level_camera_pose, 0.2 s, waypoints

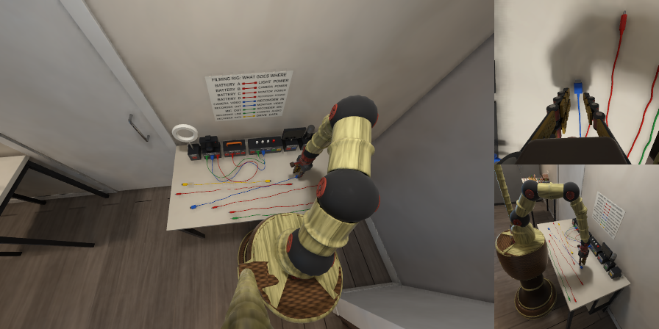R 340 995 477, 2 100 1, 30 0 -95, 29. Base. Head -6 61. Camera 1052, 0 88 48, 100 0 0
R585749369502600501530500405029 B500500500 E500500

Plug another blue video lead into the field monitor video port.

R585751369502600501531500405029
